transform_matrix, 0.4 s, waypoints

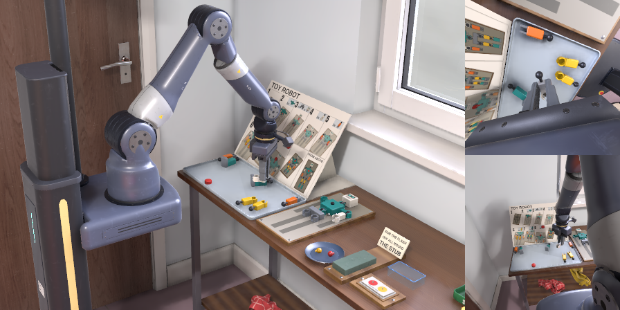R 503 10 81, -1 1 -100, -80 -60 0, 15. Base. Camera -630 -1614 1032, 48 77 -41, 85 -53 0
matrix: 0.602 -0.798 -0.007 0.503 -0.798 -0.602 0.010 0.010 -0.012 -0.001 -1.000 0.081; gripper: 0.015
base: 0.000 0.000 0.000

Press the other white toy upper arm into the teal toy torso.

matrix: 0.939 -0.344 -0.001 0.566 -0.344 -0.939 0.002 -0.070 -0.002 -0.002 -1.000 0.081; gripper: 0.000
